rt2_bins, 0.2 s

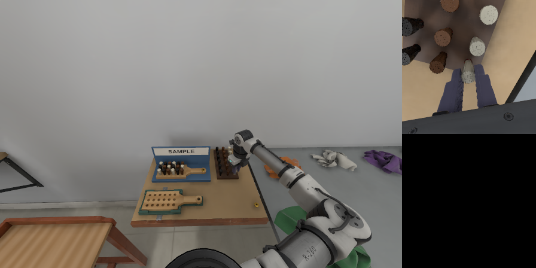R 729 -167 58, 0 -1 -100, 55 -83 1, 17. Base. Camera 257 4 653, 80 3 -60, 4 -100 0

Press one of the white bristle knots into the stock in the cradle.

0 127 130 155 128 128 128 255 128 128 128
